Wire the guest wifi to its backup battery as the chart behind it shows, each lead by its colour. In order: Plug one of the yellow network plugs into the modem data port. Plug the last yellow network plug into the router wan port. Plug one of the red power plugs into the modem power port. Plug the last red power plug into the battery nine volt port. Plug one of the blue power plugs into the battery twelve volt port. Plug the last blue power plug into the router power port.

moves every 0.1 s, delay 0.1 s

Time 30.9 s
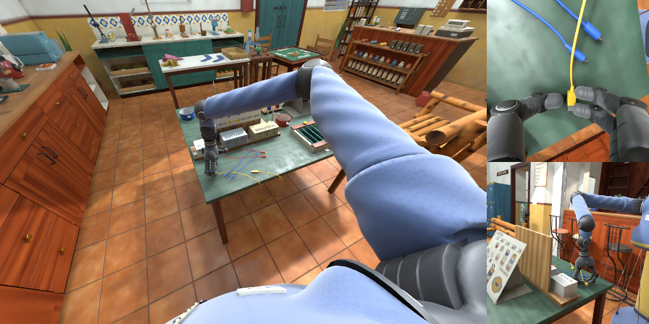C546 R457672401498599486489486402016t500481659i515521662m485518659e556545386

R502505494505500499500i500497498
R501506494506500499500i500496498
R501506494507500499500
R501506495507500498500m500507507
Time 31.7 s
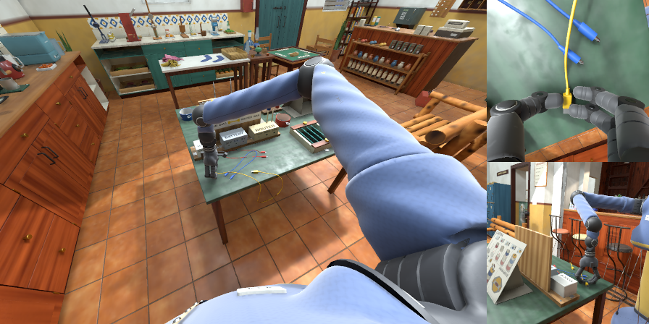C546 R457672400499600500489500401011t500481659i515517661m485512656e556544387

Rm500515511
Rm500516512
Rm500517512
Rm500518513
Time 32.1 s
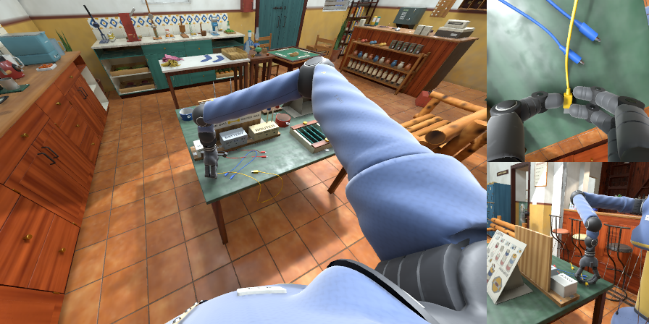C546 R457672400499600500489500401011t500481659i515517661m485513657e556543387

R501505497m500519513
R501505497m500520513
Rm500520512
Rm500521512
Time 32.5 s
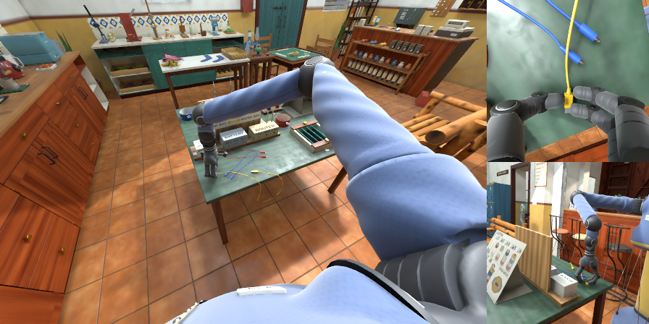C546 R457671400499600500489499401013t500481659i515517661m485517659e556543387

R502507498
Rm500498499
R500501498t500505500i500494499m500509495
R500500498m500507495
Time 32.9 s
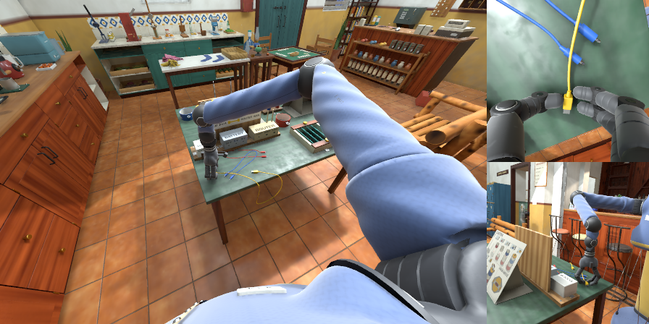C546 R457673399500600499489499401017t500482659i515516660m485528664e556544386

Rt500504500m500502496
Rt500497500i500501500m500499498
Ri500501500m500497499
R499499499m500494500
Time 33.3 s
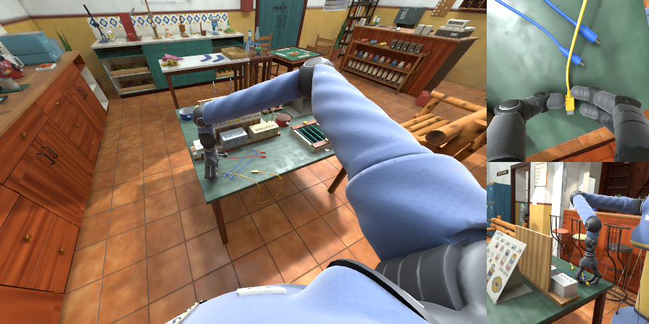C546 R458673399500600499489499401017t500483659i515514660m485531660e556544386

Rm500495500
R499500499t500499500m500495500
Rm500495500
Rm500495500
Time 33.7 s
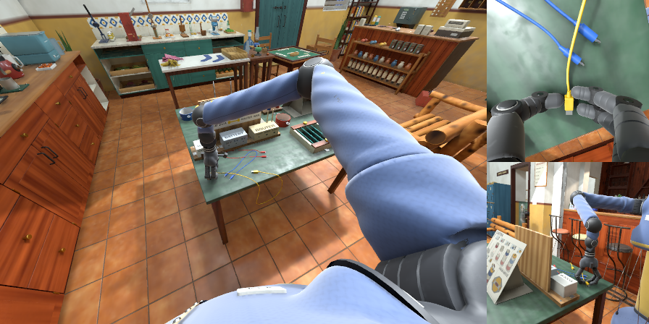C546 R457673399500600499489499401016t500481659i515514660m485525660e556544386

Rt500499500m500495500
Rm500495500
Rm500495500
Rm500495500
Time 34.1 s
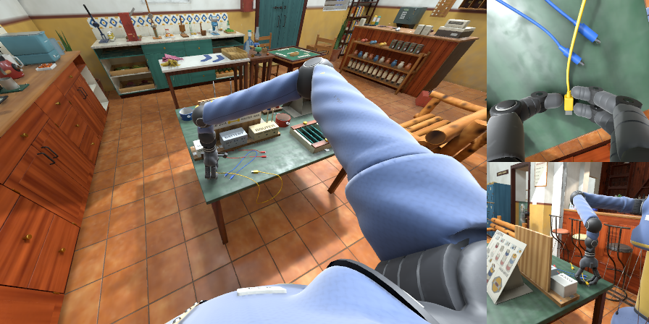C546 R457673399500600499489499401014t500480659i515514660m485519660e556544386

Rm500495500
Rm500495500
Rm500495500
Rt500504498i500497498m500498498
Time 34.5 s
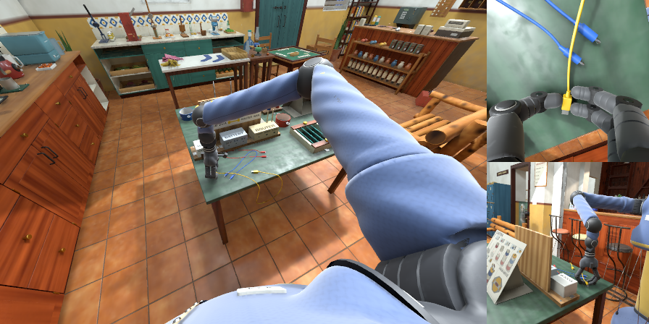C546 R457673399500600499489499401012t500480659i515514660m485514661e556544386

R500500499t500512493i500491495m500493495
Rt500518489i500486492m500488492
R499500499t500519488i500484491m500484491
R499500499i500485492
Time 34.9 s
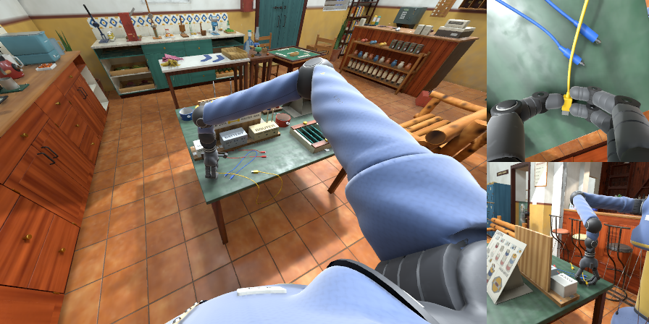C546 R457674399500600499489499401007t500483657i515511658m485514659e555544386

Rt500519488
R500500499
Ri500485492
hold
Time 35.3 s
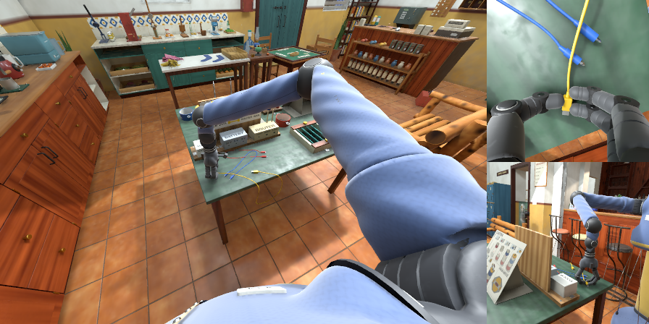C546 R457674399500600500489500401006t500483657i515511658m485514659e556544386

hold
hold
R499496499
R499492499
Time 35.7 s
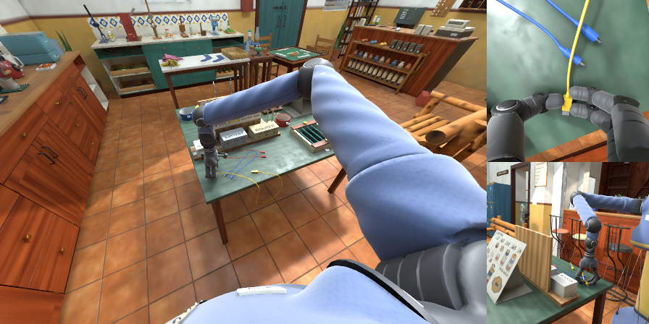C546 R457673399500600499489499401006t500483658i515511659m485514659e556544386

R499485499
R500481498
R500486499
Rt500519488i500485491m500482491
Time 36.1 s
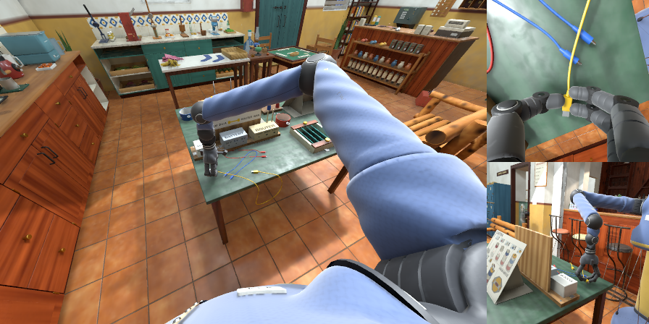C546 R457667399500600500489500401006t500484658i515511659m485514660e557541386

hold
hold
hold
hold
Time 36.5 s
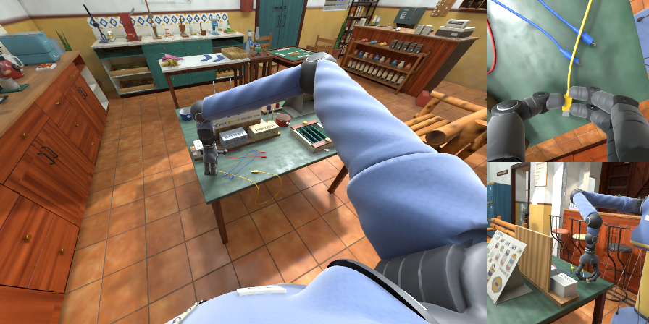C546 R457668399500600499489499401006t500484658i515511659m485514660e557541386

R498497501500504500500
R495495503500509500500
R491492507500516500500
R488489510500522499500e485492499
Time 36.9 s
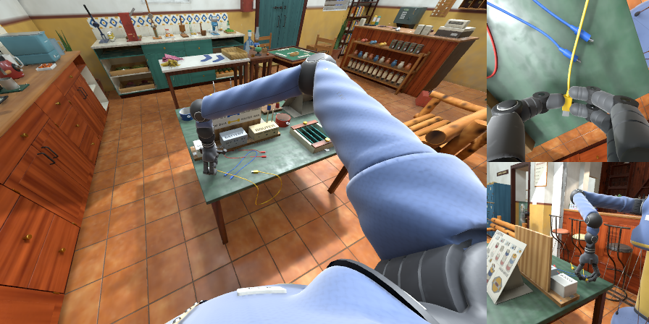C546 R455666401500600499475499403006t500484658i515511659m485514660e555541386

R486487512499526499500e482487499
R485486512499527499500e482491499
R486486514500528499500e480486498
R486488513500529499500e481491498
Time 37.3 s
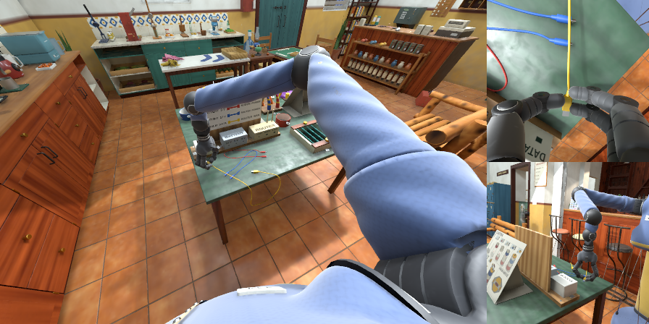C546 R450660407501600498439499421006t500484658i515511659m485514660e547534385

R485487514500528499500e484499499
R486491513500524499500
R489500511500518499500
R492508509500512499500
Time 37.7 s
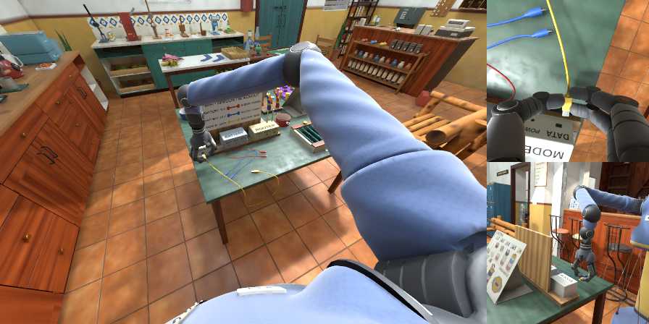C546 R445657413501600497414499448006t500484658i515511659m485514660e541535385

R494510506
R497508504501501500500
R499504501
hold
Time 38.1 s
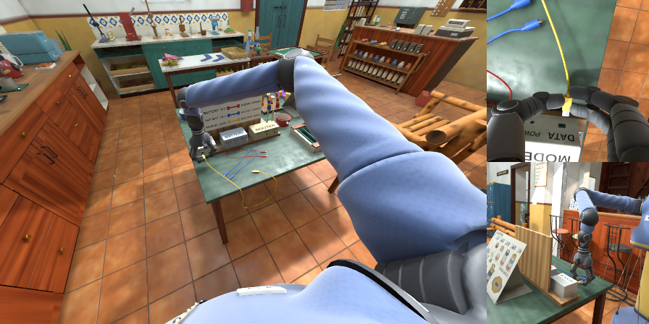C546 R443661415501600497412500453006t500484658i515511659m485514660e539538385

hold
hold
hold
hold
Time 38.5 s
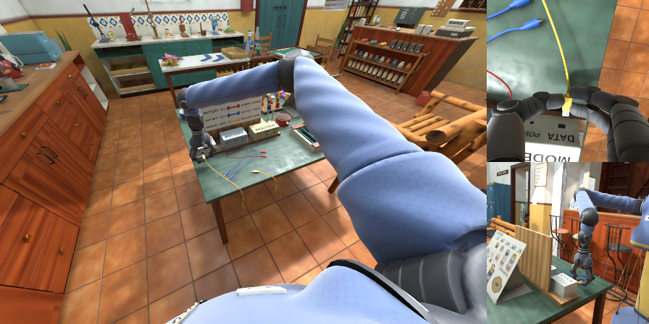C546 R443661415501600497412500453006t500484658i515511659m485514660e539538385

hold
hold
hold
hold
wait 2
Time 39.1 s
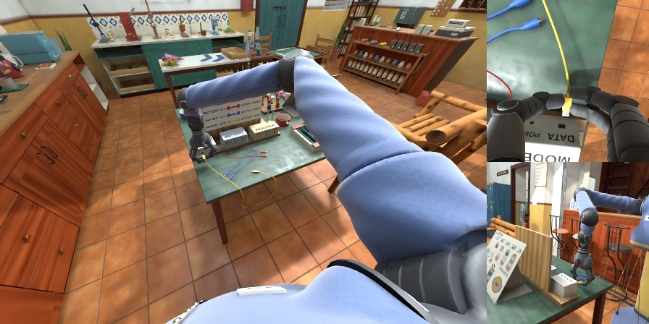C546 R443661415501600497412500453006t500484658i515511659m485514660e539538385

R498500504500501500500
R497502509
R497503511500501500500
R497502509500501500500
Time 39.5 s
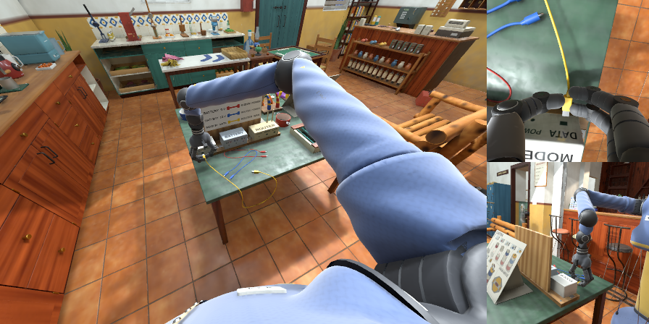C546 R442663419501600496411499454006t500484658i515511659m485514660e537540385

R498500505
hold
hold
hold
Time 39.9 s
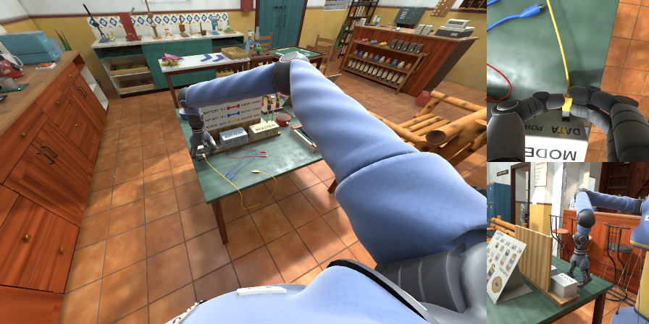C546 R442663420501600496411499454006t500484658i515511659m485514660e536540385

R498499500
R497499502
R497499503
R498498503
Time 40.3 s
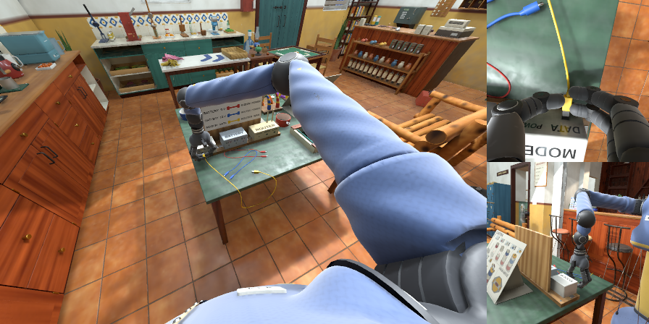C546 R441663421501600496411499454006t500484658i515511659m485514660e535540385

R497498504
R500499499
hold
R499499499
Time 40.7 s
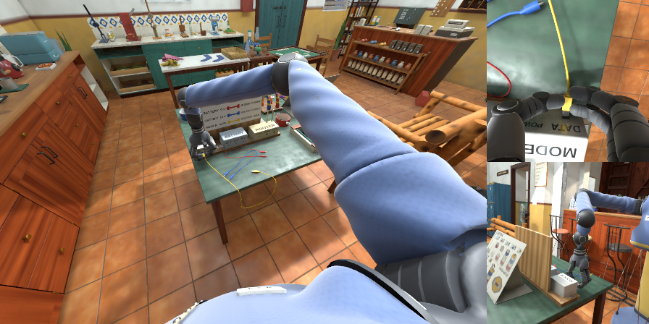C546 R441663422501600497411499454006t500484658i515511659m485514660e535541385

hold
hold
hold
hold
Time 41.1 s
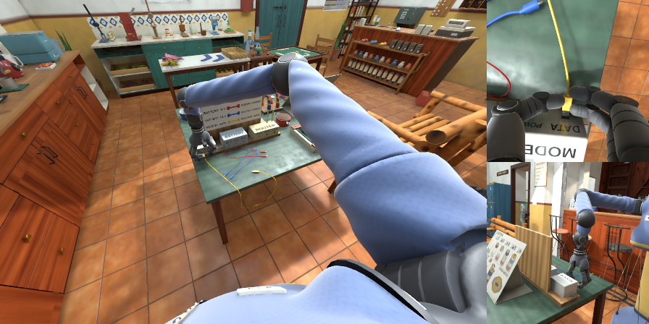C546 R441663421501600497411499454006t500484658i515511659m485514660e535541385

R500498499
R500496497
R501495497
R500495498
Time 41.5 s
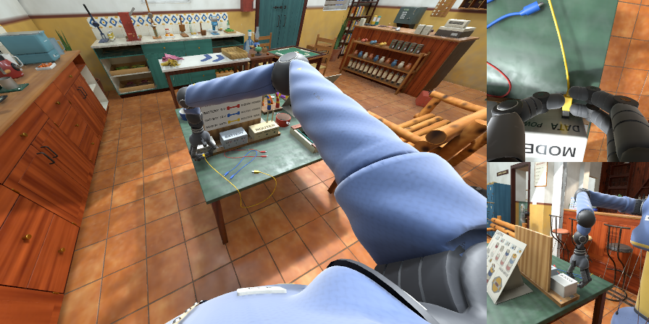C546 R442662421501600497411499454006t500484658i515511659m485514660e536540385

R499496499
R498497501
R498498502
R498499503
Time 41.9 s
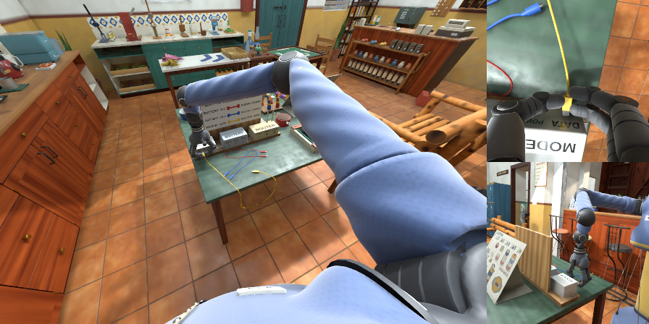C546 R441661422501600497411499454006t500484658i515511659m485514660e535540385

R498499503
hold
hold
hold
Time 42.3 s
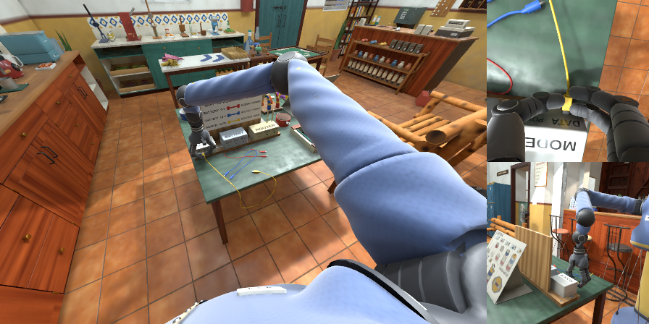C546 R441661422501600496411499454006t500484658i515511660m485514661e535540385

hold
hold
hold
hold
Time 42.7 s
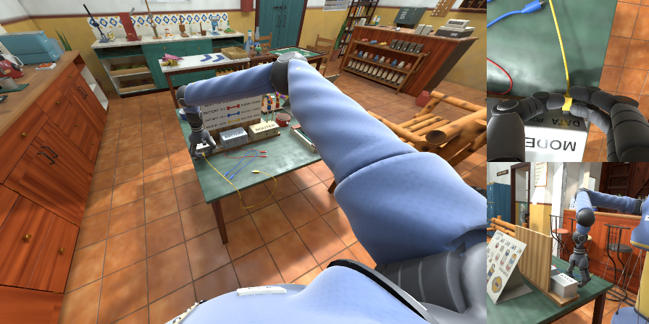C546 R441661422501600496411499454006t500484658i515511660m485514661e534540385

hold
hold
hold
hold
R499498502501499500500
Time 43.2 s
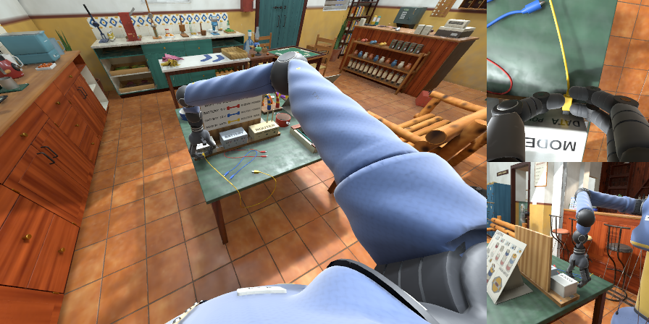C546 R441661422501600496411499454006t500484658i515511660m485514661e534540385

R498498504501498500500
R498498505502497500500
R498498505502497501500
R497498506501498501500
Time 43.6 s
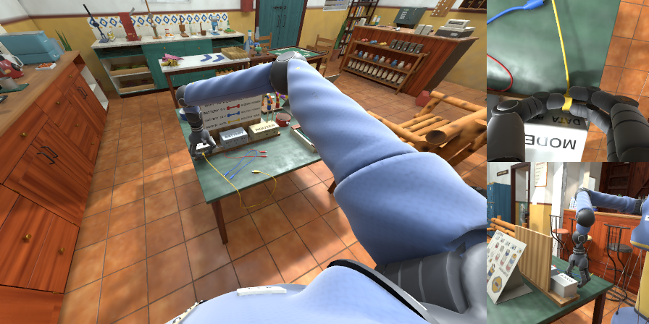C546 R441662424501600498413500451006t500484658i515511660m485514661e534539385

R496498508501499500500
R496498508
R496498508
R495498509
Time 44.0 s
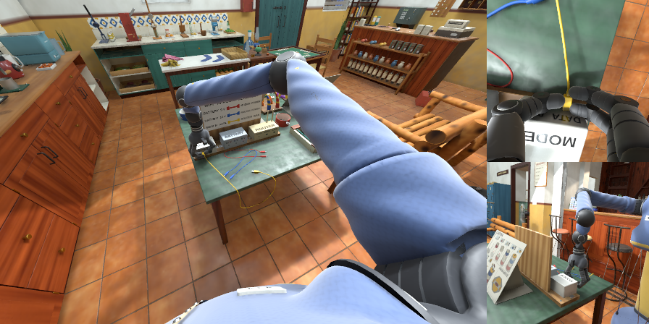C546 R440662425501600499414500449006t500484658i515511660m485514661e533540385

hold
hold
R498498503500501500500
R501498498
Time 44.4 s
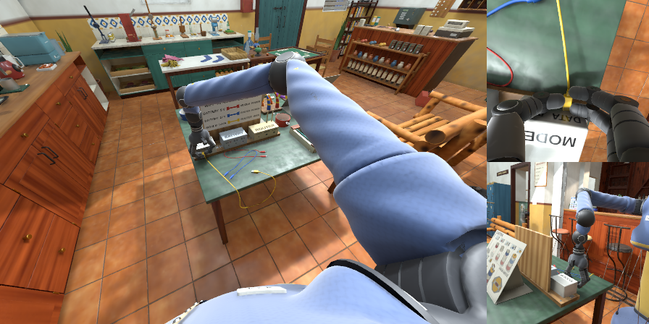C546 R440662426500600499414500448006t500484658i515511660m485514661e534540386

R501498497
hold
hold
R500497497
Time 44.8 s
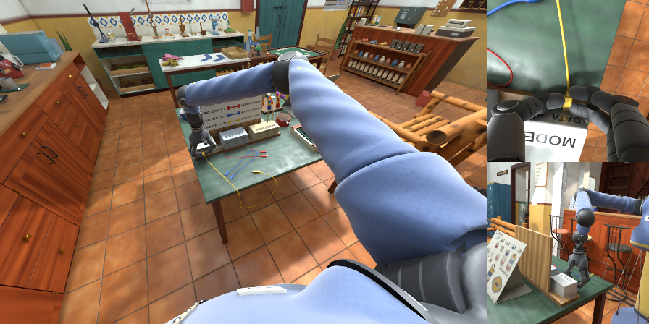C546 R441662424500600499414500449006t500484658i515511660m485514660e535539385

R501498496
Rt500520487i500484490
hold
hold
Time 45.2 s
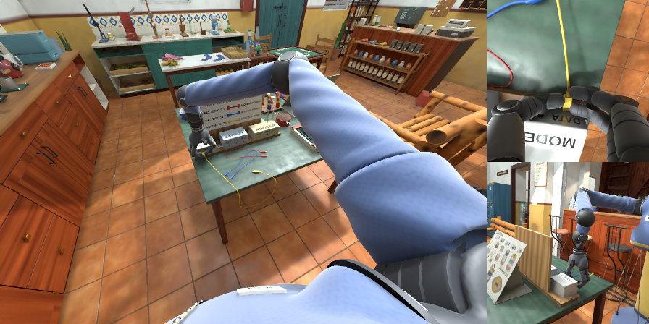C546 R441662424500600499414500449006t500484658i515511660m485514661e535539384

R500498499
hold
hold
hold
R500499499
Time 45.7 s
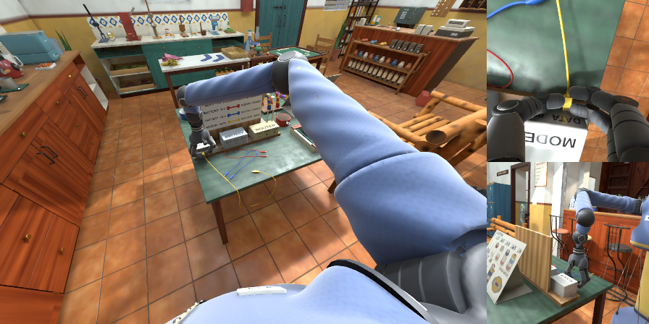C546 R441662424501600499414500449006t500484658i515511660m485514661e535539385

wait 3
Ri500484491
Rt500515491i500489493m500487492
Rt500503497i500500498m500498497
Rt500494501i500509500m500506499
Rt500492502i500511501m500508500
R499498499t500492501i500511501m500507500
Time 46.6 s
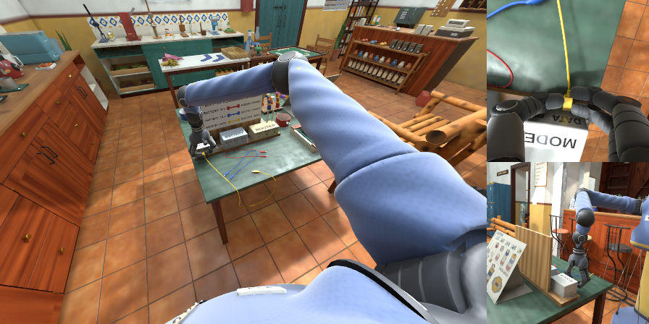C546 R441662424501600499414500449016t500480659i515517659m485519660e535540385

Rt500496500i500505500m500506500
Rt500500499i500501500
hold
hold
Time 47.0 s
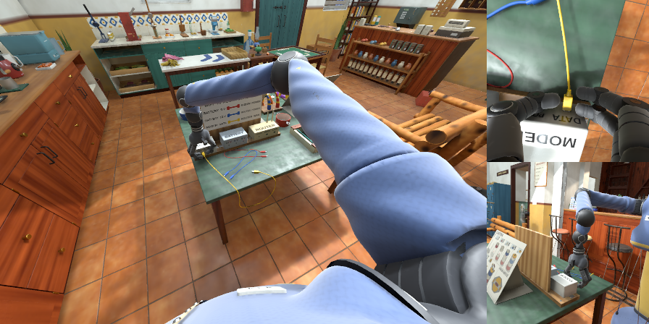C546 R441662424500600499414500449023t500477658i515522660m485524660e535540385

Rm500500501
Rm500499500
hold
Rm500498500
Rm500498500
Rm500498500
R500499498m500498500
hold
R500499499
hold
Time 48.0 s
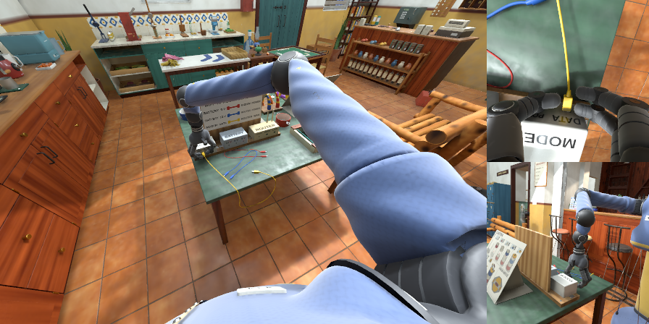C546 R441662424501600499414500449022t500477658i515522660m485521660e535540385

hold
R501500497499501503500t500501500i500499500m500499500
R501501496498503506500t500505498i500496498m500496498
R502501497497503508500t500502499i500498499m500498499
R500501498497503508500t500506498i500495498m500495498
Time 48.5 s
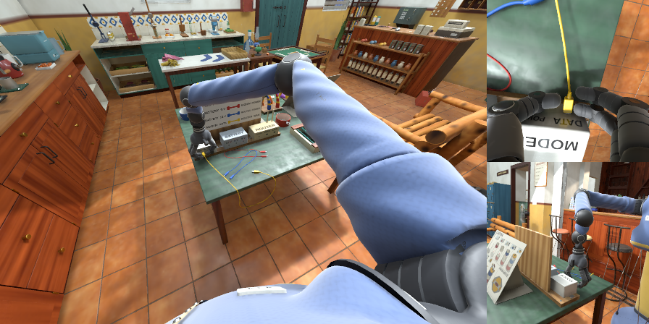C546 R441663423495600497413494452017t500479657i515520659m485519659e542542386

Rt500498501i500501501m500501501
hold
Rt500497502m500502502
Rm500501501
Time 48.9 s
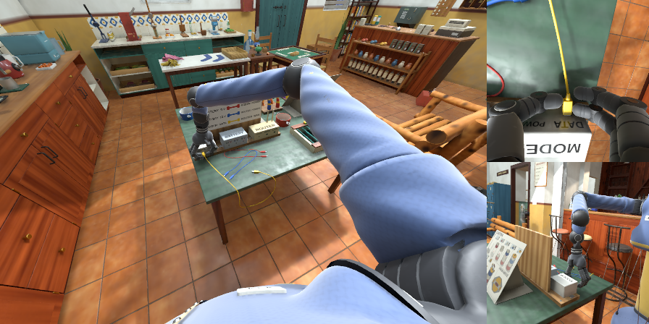C546 R441663423489599495412488454018t500479658i515519659m485519660e545544386

Rt500504500i500496500m500496500
Rt500506500m500495500
Ri500495500m500495500
Rt500504500i500496500m500500499
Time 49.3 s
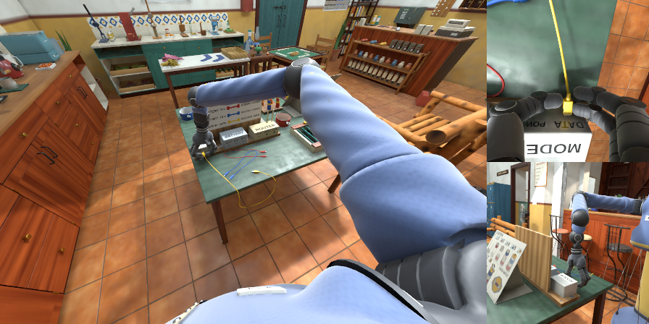C546 R441663423489599495412488454012t500482659i515517660m485517661e546544386

Rt500498499i500496500m500500499
Rt500498499i500495500
hold
Ri500501500
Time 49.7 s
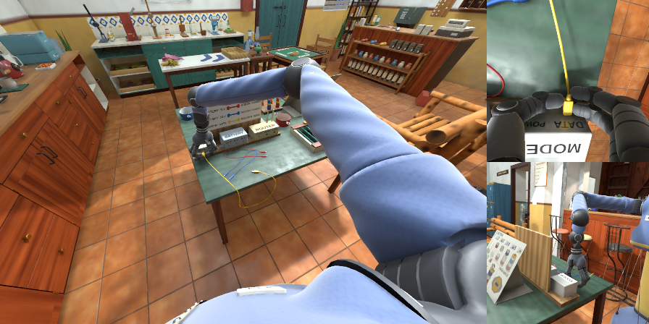C546 R441663423489599495412488454011t500482658i515512660m485518660e546544386

Rt500506498i500497498m500495498
Rt500510495i500494496m500492496
hold
Rt500510494i500492496m500491495
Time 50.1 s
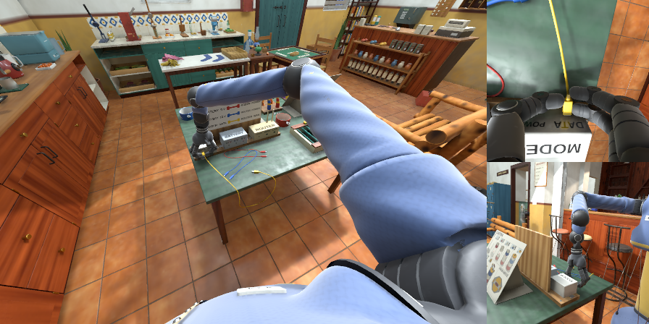C546 R441663423489599495412488454007t500484657i515511659m485517660e546544386

Rt500512494i500491496m500489495
Rt500513493i500490495m500488495
Rt500513493i500489495
Rt500514492i500488494m500487494
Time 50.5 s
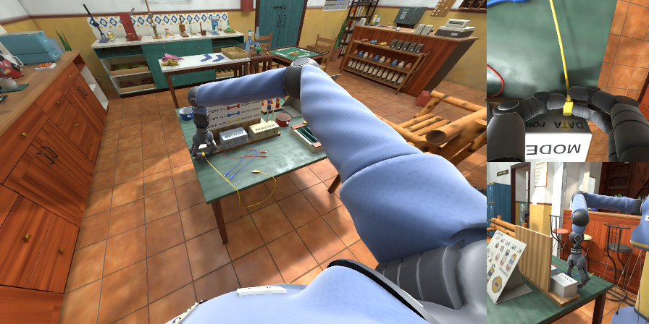C546 R441663423489599495412488453005t500485657i515510659m485516660e546544386

hold
Rt500515491m500486493
R499498501500499500500
R498498503500498500500
R498498505500498500500t500516490i500486493m500485492
R497498506t500518489i500485492m500483491
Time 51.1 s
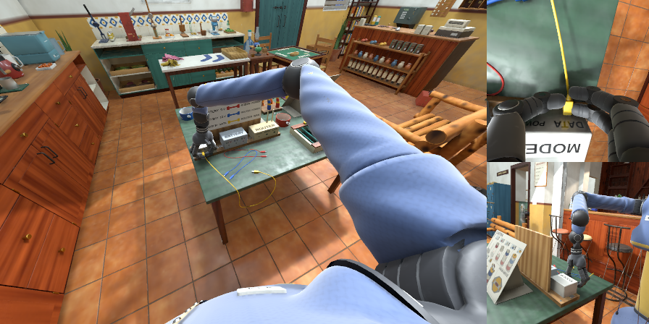C546 R441663424489599494413488451005t500485657i515510659m485516660e545544386

R497498506500499500500t500519488i500484491
R496498508
R496498509
R495498511
